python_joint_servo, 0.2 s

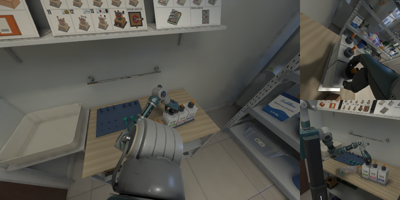R joints 27 16 105 111 -60 -89 42, -49 -568 184, 0 2 -100, -99 -17 0, 47, tips 15 16 124, 25 78 126, 7 79 126, -10 42 56, -22 42 50. Torso joints 812. Base. Head -84 45. Camera 60 -86 776, 7 -70 -71, -99 -10 0
arm.servo_j([0.464, 0.281, 1.836, 1.930, -1.051, -1.552, 0.735])
arm.gripper.move(0.047)
arm.move_thumb(0.015, 0.016, 0.124)
arm.move_index(0.025, 0.078, 0.126)
arm.move_middle(0.007, 0.079, 0.126)
arm.move_ring(-0.010, 0.042, 0.056)
arm.move_little(-0.022, 0.042, 0.050)
torso.move(0.812)
base.move(0.000, 0.000, 0.000)
head.move(-1.467, 0.785)

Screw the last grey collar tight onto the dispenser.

arm.servo_j([0.344, 0.175, 1.878, 2.071, -0.658, -1.484, 0.308])
arm.gripper.move(0.049)
arm.move_ring(-0.011, 0.043, 0.056)
